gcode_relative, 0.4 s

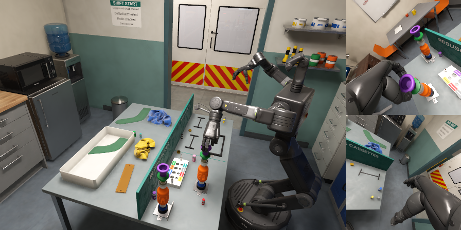R 416 -129 392, 0 0 -100, 100 0 0, 96, tips 15 -12 123, 21 106 124, 4 106 125, -13 107 122, -28 104 102. L 209 653 306, 0 0 -100, 36 -93 0, 51, tips 15 -13 124, 25 -79 126, 7 -78 125, -10 -43 56, -22 -42 51. Base. Camera -230 1460 1009, 55 -66 -50, -76 -65 3

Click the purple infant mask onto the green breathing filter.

T1 G91 G1 X-0.1 Y-0.8 Z-0.1
T2 G91 G1 X-1.1 Y-0.7 Z34.1 A0.0 B0.0 C0.0 S66.8
T2 M100 (thumb) 0.0 9.1 0.1
T2 M100 (index) -0.3 -9.0 0.3
T2 M100 (middle) 0.0 -9.4 0.6
T2 M100 (ring) 0.1 0.7 3.7
T2 M100 (little) -0.4 0.5 2.6
